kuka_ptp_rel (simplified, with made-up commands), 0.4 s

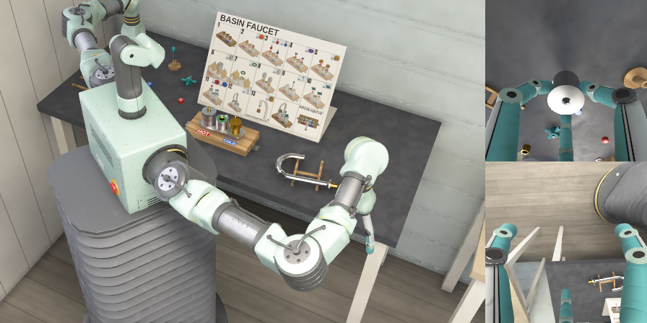R joints 128 78 -108 108 -126 133 72, 376 -453 1108, 0 0 -100, 0 100 0, 142, tips 0 -82 147, 71 41 147, -71 41 147. L joints 97 89 -108 66 -114 96 -38, 316 721 917, 0 0 -100, 97 25 0, 44, tips 0 30 146, 26 -15 146, -26 -15 146. Torso joints 383. Base. Camera -341 -1050 2205, 39 59 -71, 85 -52 3

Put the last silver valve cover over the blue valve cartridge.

R: PTP_REL {A1 -0.05, A2 -0.08, A3 0.01, A4 -0.05, A5 0.04, A6 -0.05, A7 0.05}
L: PTP_REL {A1 0.08, A2 0.56, A3 4.90, A4 22.53, A5 -5.85, A6 5.97, A7 29.45}
L: GRIP(28.7)
